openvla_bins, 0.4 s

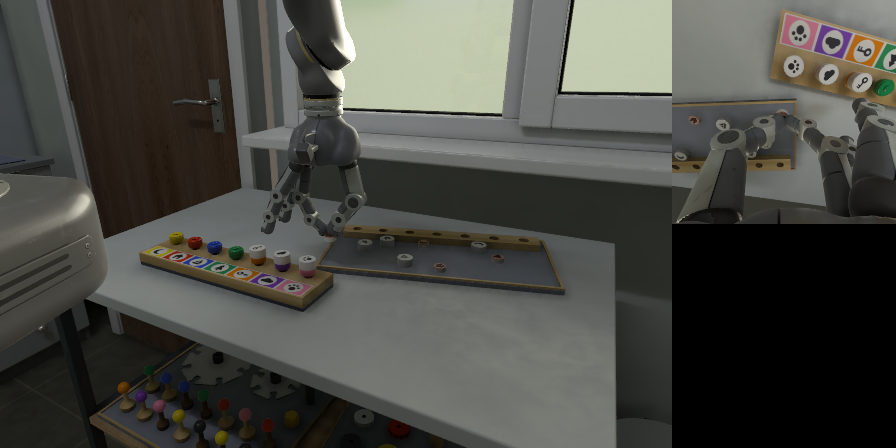R -14 -2 754, 3 94 35, -94 -9 33, 0, tips 0 -11 176, 30 98 176, 0 10 178, -30 95 176. Base. Camera 351, -2 -94 -35

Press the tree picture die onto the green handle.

51 124 133 128 128 128 0 128 128 128 128 128 128 128 128 128 128 128 128 128 128 128
